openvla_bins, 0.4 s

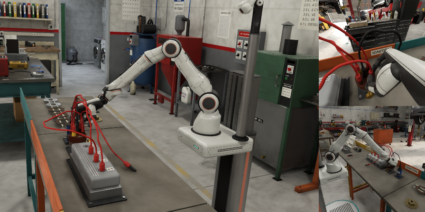R -430 118 1803, -14 92 -38, -99 -10 12, 2, tips 27 49 155, 26 81 156, 9 64 89, -14 61 79, -31 59 72. Base. Camera 1622, 6 -96 -26

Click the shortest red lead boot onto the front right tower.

128 131 129 128 128 128 0 128 128 128 128 128 128 128 128 128 128 128 128 128 128 128 128 128 128
